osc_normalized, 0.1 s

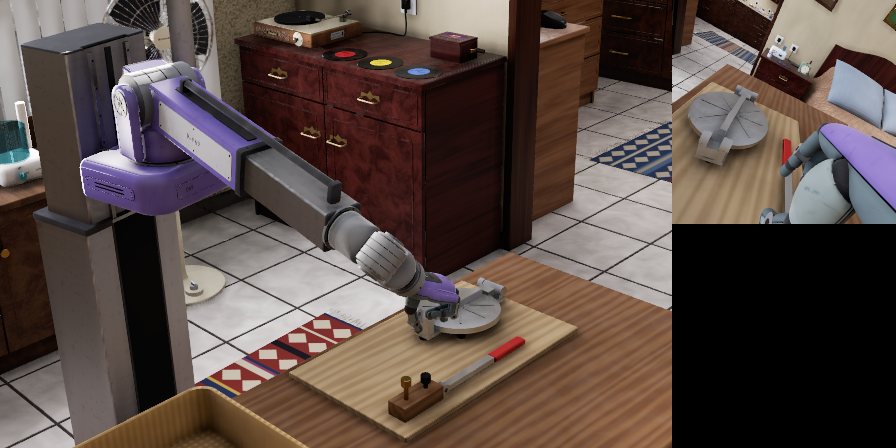R 727 -23 119, -11 15 -98, 42 90 9, 20, tips 15 20 122, 15 74 123, 6 36 87, -8 31 79, -18 32 71. Base. Camera 1596 -1401 1054, -56 72 -41, 80 60 -4

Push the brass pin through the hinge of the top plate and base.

[0.015, -0.051, -0.001, 0.056, 0.045, -0.085, 0.58, 0.000, 0.000, 0.000, 0.000, 0.000, 0.000, 0.000, 0.000, 0.000, 0.000, 0.000, 0.000, 0.000, 0.000, 0.000, 0.000, 0.000, 0.000]
